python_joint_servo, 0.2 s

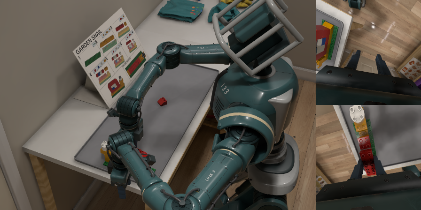R joints 88 -8 -93 73 -91 87 -87, 420 125 111, 0 -1 -100, -20 -98 1, 30. L joints 95 73 -96 120 90 -88 -131, 381 315 140, 0 1 -100, -4 100 1, 46. Torso joints 356. Base. Camera 73 1073 1188, 19 -73 -65, -97 -25 -1
right.servo_j([1.533, -0.142, -1.631, 1.272, -1.593, 1.520, -1.526])
right.gripper.move(0.030)
left.servo_j([1.653, 1.268, -1.675, 2.087, 1.574, -1.541, -2.282])
left.gripper.move(0.046)
torso.move(0.356)
base.move(0.000, 0.000, 0.000)

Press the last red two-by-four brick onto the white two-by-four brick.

right.servo_j([1.526, -0.145, -1.636, 1.268, -1.598, 1.514, -1.527])
right.gripper.move(0.019)
left.servo_j([1.653, 1.268, -1.675, 2.086, 1.575, -1.540, -2.283])
